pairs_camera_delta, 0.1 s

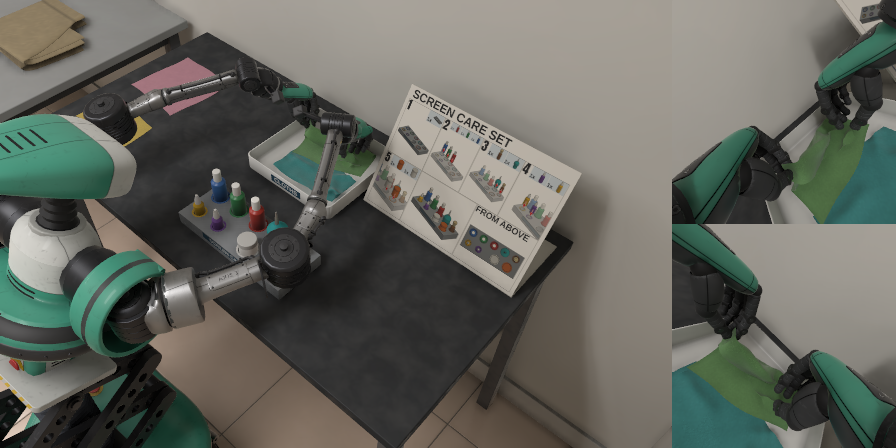R 24 -184 1577, -6 57 82, 42 -73 54, 7, tips 14 35 124, 22 56 125, 4 57 125, -13 57 122, -27 59 109. L -72 -258 1627, 20 68 71, -83 50 -25, 0, tips 15 -43 123, 22 -56 125, 4 -53 124, -13 -50 122, -27 -53 109. Base. Camera 1124, 1 -66 -75

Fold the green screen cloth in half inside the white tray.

R: position x=-1 y=+2 z=-9 rotation rx=+1.0 ry=+0.6 rz=+1.0 grip=+7 thumb thumb_x=+1 thumb_y=-3 thumb_z=+0 index index_x=+0 index_y=+6 index_z=+0 middle middle_x=+0 middle_y=+4 middle_z=+0 ring ring_x=+0 ring_y=+5 ring_z=+0 little little_x=+0 little_y=+4 little_z=+0 | L: position x=+2 y=-11 z=-5 rotation rx=+1.7 ry=+0.0 rz=-0.7 thumb thumb_x=+1 thumb_y=-6 thumb_z=-2 index index_x=-1 index_y=+6 index_z=-2 middle middle_x=+0 middle_y=+0 middle_z=+0 ring ring_x=+0 ring_y=+0 ring_z=+0 little little_x=+0 little_y=+0 little_z=+0 | base forward=+0 left=+0 turn_left=+0.0
